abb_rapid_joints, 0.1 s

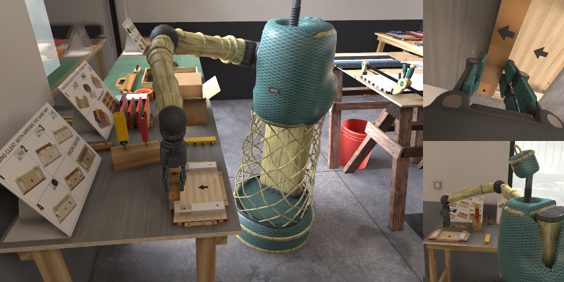R joints 108 18 59 73 112 73 9, 900 -44 83, 2 -3 -100, -63 77 -4, 35. Torso joints 613. Base. Camera 1473 478 695, -72 -47 -51, -55 83 0
MoveAbsJ [107.7,17.9,59.4,73.4,112.2,73.0,8.5], vmax, fine, tool0;
g_MoveTo 35.2;
Set_torso [612.8];
Set_base [0.0,0.0,0.0];

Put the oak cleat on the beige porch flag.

MoveAbsJ [108.1,15.2,57.5,75.0,109.3,71.6,13.0], vmax, fine, tool0;
g_MoveTo 25.2;
